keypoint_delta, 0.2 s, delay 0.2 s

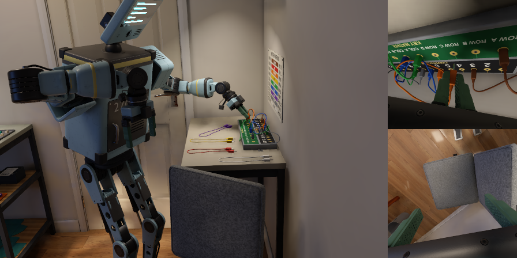R -202 390 1096, 0 100 0, 53 0 85, 110. L 262 553 1827, 60 71 -38, 54 -1 84, 11. Base. Camera 637, -2 32 95, 100 6 0

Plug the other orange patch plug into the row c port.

R500500500 L500510500494499490505498508 B500500500
